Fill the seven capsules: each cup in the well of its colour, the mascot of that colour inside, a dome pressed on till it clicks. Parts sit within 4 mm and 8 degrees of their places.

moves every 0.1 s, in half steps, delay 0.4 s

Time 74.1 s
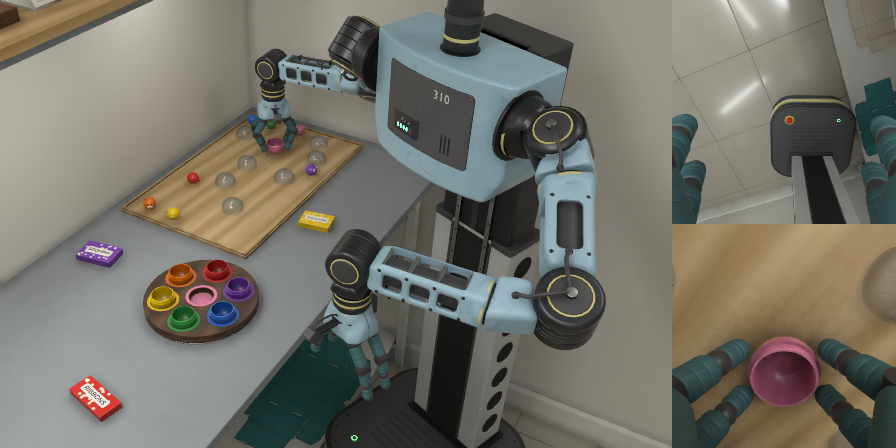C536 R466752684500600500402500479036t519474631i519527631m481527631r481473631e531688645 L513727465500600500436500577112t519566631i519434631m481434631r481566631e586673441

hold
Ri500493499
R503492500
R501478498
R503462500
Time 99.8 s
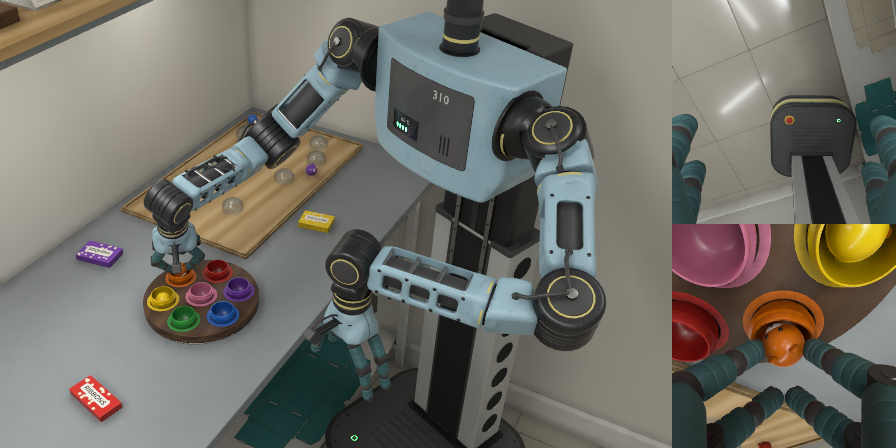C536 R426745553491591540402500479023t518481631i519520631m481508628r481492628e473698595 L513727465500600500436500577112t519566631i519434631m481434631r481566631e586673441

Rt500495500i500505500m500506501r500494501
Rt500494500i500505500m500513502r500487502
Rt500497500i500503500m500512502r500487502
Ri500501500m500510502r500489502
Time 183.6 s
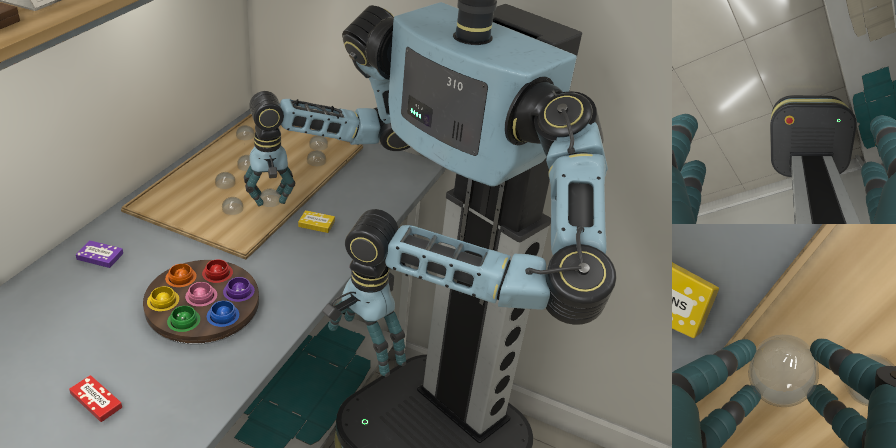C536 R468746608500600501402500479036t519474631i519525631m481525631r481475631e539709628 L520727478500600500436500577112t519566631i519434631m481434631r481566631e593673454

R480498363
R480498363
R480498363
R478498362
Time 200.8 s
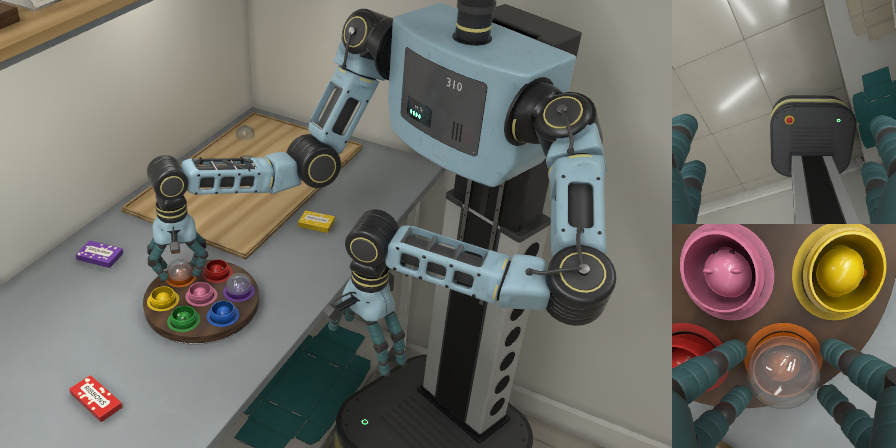C536 R426749550500600500402500478048t518468630i519532631m481532631r481468631e495703583 L520727478500600500436500577112t519566631i519434631m481434631r481566631e593673454

R506470533
R509482560
R512492587
R516500612
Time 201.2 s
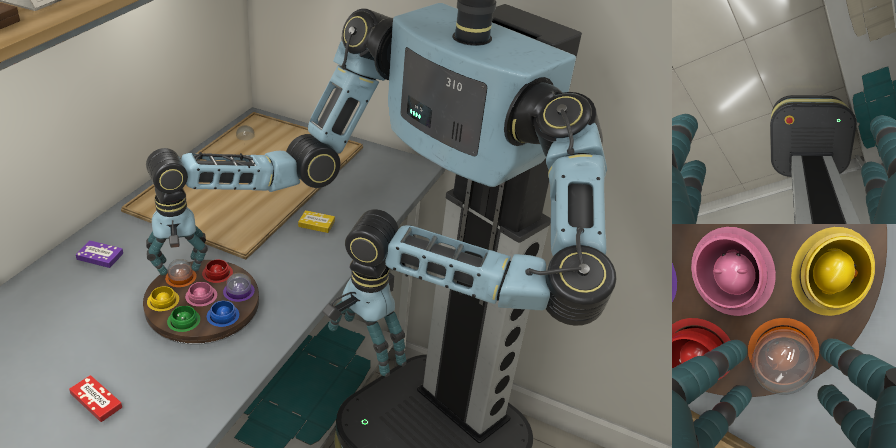C536 R426743550500600499402499478048t518468630i519532631m481533631r481468631e495703583 L520727478500600500436500577112t519566631i519434631m481434631r481566631e593673454

R519508632e530528561
R520516644
R521524650
R519526652
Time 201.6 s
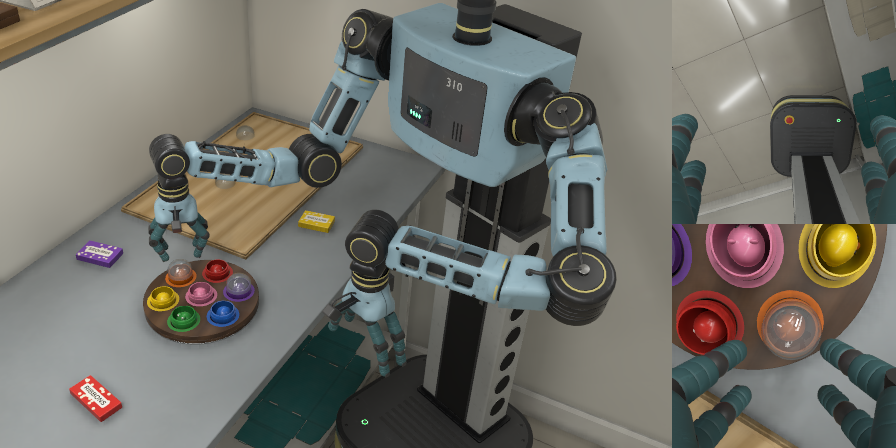C536 R428740559500600499402499478048t518468630i519532631m481533631r481468631e497706589 L520727478500600500436500577112t519566631i519434631m481434631r481566631e593673454

R519526652
R519518652
R521510650
R522502651
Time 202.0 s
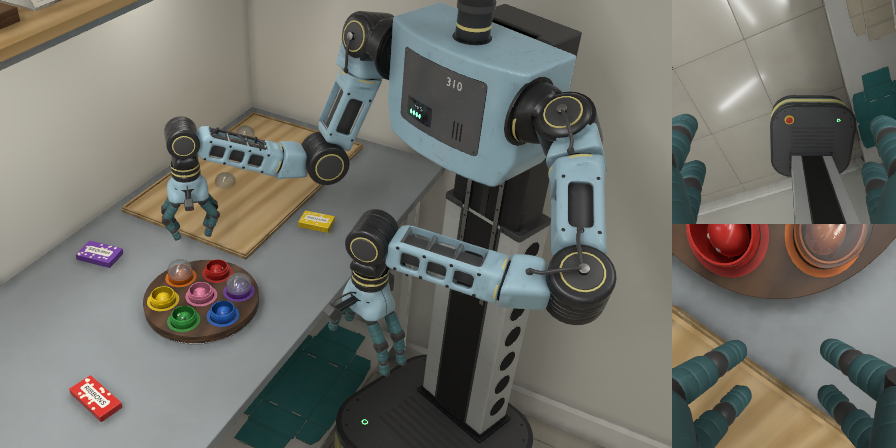C536 R430743581500600499402499478048t518468630i519532631m481533631r481468631e503710600 L520727478500600500436500577112t519566631i519434631m481434631r481566631e593673454

R522500651
R521498650
R519500649
R519498639
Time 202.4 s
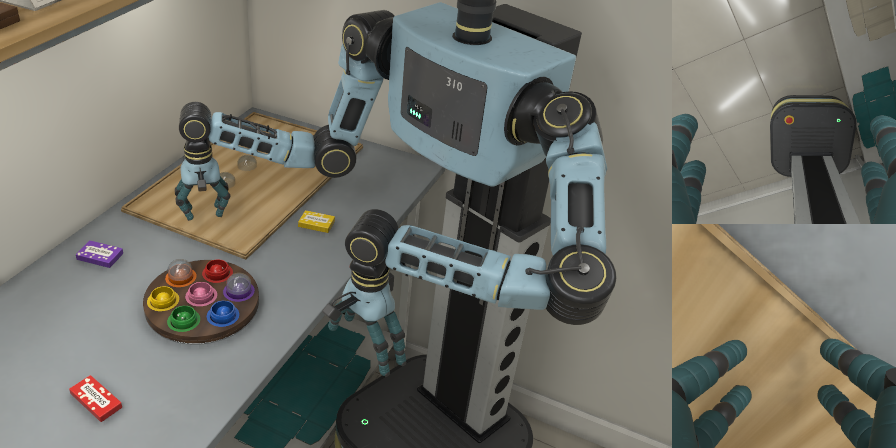C536 R433746604500600499402499478048t518468630i519532631m481533631r481468631e507712612 L520727478500600500436500577112t519566631i519434631m481434631r481566631e593673454

R516498625
R515498599
R512498573
R509498543
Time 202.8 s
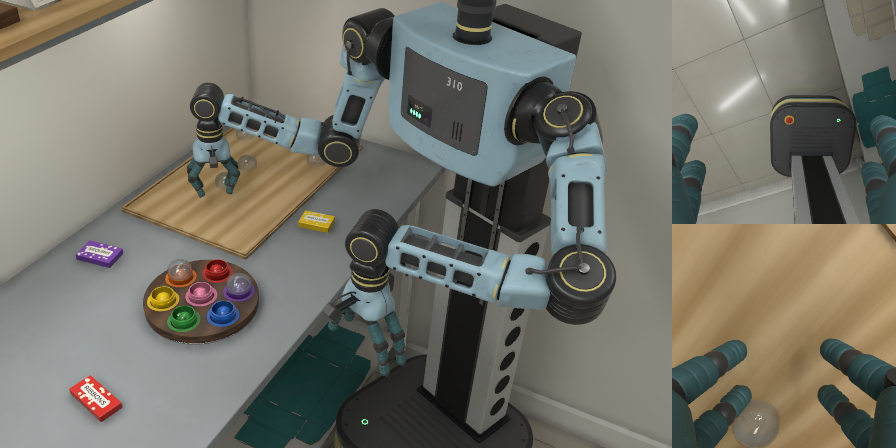C536 R435746625500600499402500478048t518468630i519532631m481533631r481468631e509711620 L520727478500600500436500577112t519566631i519434631m481434631r481566631e593673454

hold
hold
hold
hold
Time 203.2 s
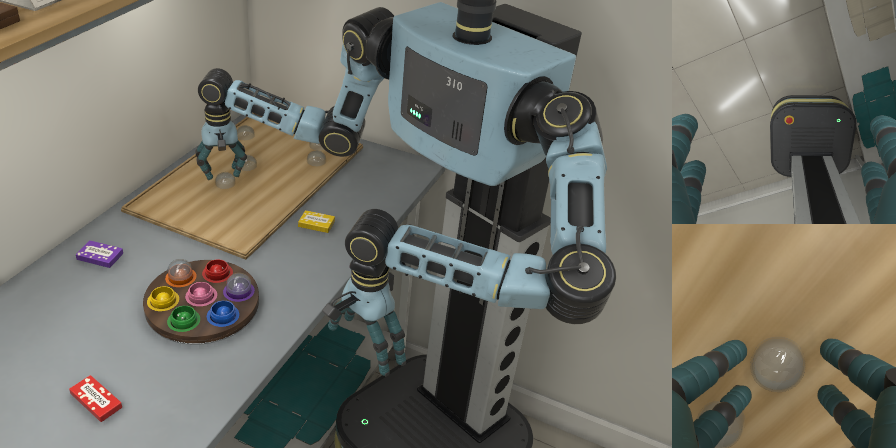C536 R437746642500600499402500478048t518468630i519532631m481533631r481468631e510709627 L520727478500600500436500577112t519566631i519434631m481434631r481566631e593673454

R503514500
R503528500
R503540500
R502542501
R502536501
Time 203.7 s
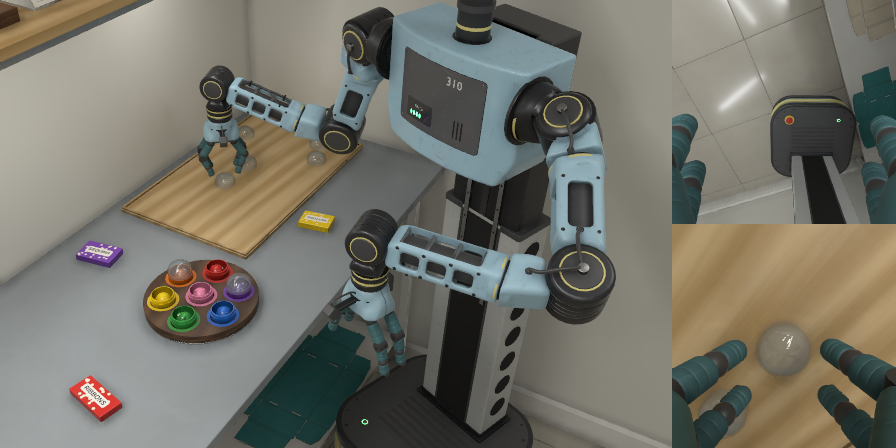C536 R438746645500600500402500478048t518468630i519532631m481533631r481468631e510709628 L520727478500600500436500577112t519566631i519434631m481434631r481566631e593673454

R502528501
R503516500502500501500
hold
hold
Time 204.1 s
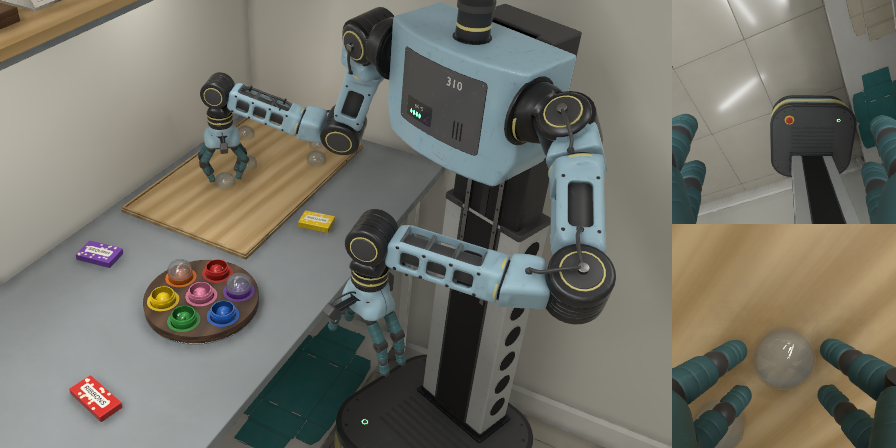C536 R438752644500600499402500478048t518468630i519532631m481533631r481468631e511709628 L520727478500600500436500577112t519566631i519434631m481434631r481566631e593673454

hold
Rt500505500i500494500m500494500r500506500
Rt500501500i500498500m500498500r500502500
Rt500504500i500493499m500493499r500507499
